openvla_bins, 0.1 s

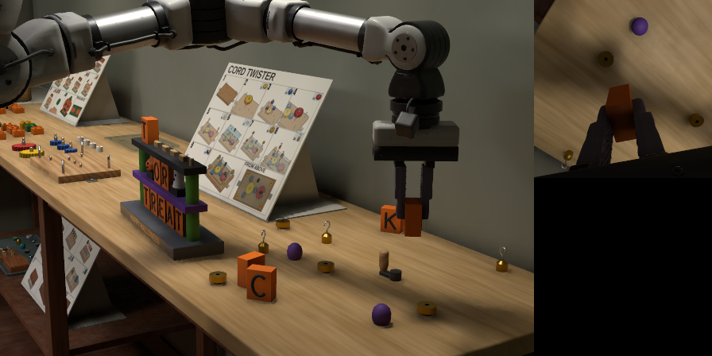R 201 43 1095, 1 97 24, -100 -1 8, 21. Base. Camera 434, 0 -97 -23

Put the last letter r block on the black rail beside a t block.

113 121 140 128 151 134 0 128 128 128
